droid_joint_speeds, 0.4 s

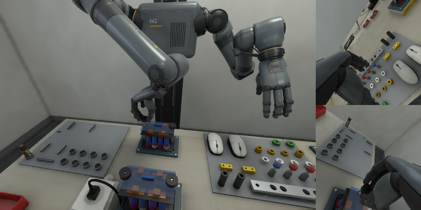R joints 103 28 -115 81 -71 92 -10, 470 -65 878, -1 1 -100, -31 -95 -1, 21, tips 17 28 123, 25 65 125, 6 65 124, -13 42 56. L joints -2 38 2 139 26 -103 10, 438 346 946, -13 27 -96, -98 11 16, 96, tips 17 13 122, 29 -106 123, 6 -107 125, -18 -107 121. Torso joints 635. Base. Camera 885 39 1190, -85 -10 -52, -11 99 -2

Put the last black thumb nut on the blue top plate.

[-0.01, -0.02, -0.02, -0.01, -0.02, 0.00, 0.01, 0.94, 0.000, 0.000, 0.000, 0.000, 0.000, 0.000, 0.000, 0.000, 0.000, 0.000, 0.000, 0.000, 0.00, 0.00, 0.00, 0.00, 0.00, 0.00, 0.00, 0.00, 0.000, 0.000, 0.000, 0.000, 0.000, 0.000, 0.000, 0.000, 0.000, 0.000, 0.000, 0.000, 0.000, 0.000, 0.000, 0.000]
